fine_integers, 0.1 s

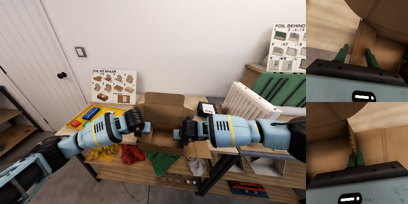R 547 -125 868, 42 -1 -91, -2 -100 0, 3. L 539 105 922, 44 -1 -90, -1 -100 1, 52. Base. Head 5 35. Camera 161 8 1401, 82 7 -57, 9 -100 0
54723,-12502,86805,30641,-348,6745,265,53937,10503,92194,30526,-153,7078,5209,0,0,0,870,6109

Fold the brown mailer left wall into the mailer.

54587,-12518,85727,30808,-140,6697,2,54760,10273,89195,30526,-153,7077,4166,9,-4,3,873,6109
